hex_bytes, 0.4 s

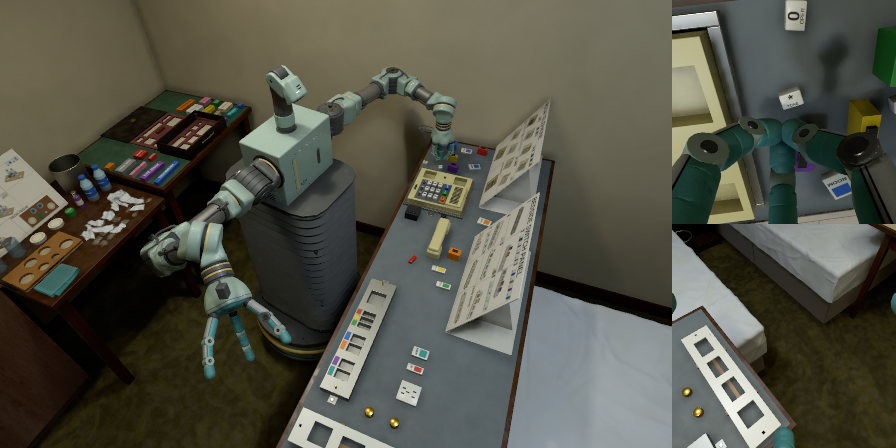R -206 744 394, 38 49 -78, -88 44 -16, 142, tips 0 -82 147, 71 41 147, -71 41 147. L 375 1112 1452, 7 100 5, 0 -5 100, 0, tips 0 6 147, 7 -5 147, -7 -5 147. Base. Camera 1182, -4 71 70, 100 6 0

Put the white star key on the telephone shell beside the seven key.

7FF7FC7FD8008008000008008008008008008008008008007FC8078137FA8067C7FF4800800800800800800800800800800800800
